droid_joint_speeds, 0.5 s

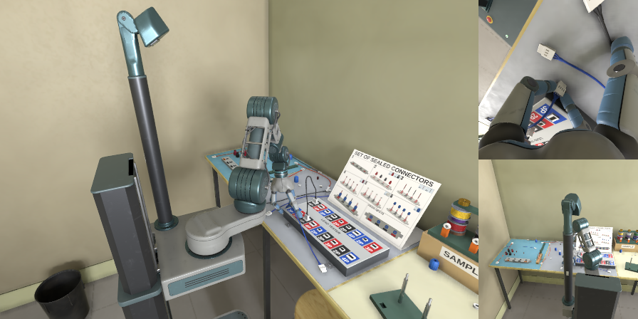R joints -9 -37 27 124 11 37 37, 461 189 30, 1 -21 -98, 100 5 0, 17, tips 0 -18 158, 116 0 145, 0 19 159, -119 0 142. Torso joints 592. Base. Camera -63 -686 731, 31 86 -40, 93 -36 -5

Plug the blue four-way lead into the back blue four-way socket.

[0.03, 0.01, -0.13, 0.01, -0.06, 0.08, -0.02, 1.00, 0.000, 0.034, -0.019, -0.009, 0.000, 0.008, 0.000, -0.048, -0.033, 0.005, 0.000, 0.004, 0.000, 0.000, 0.000, 0.000]
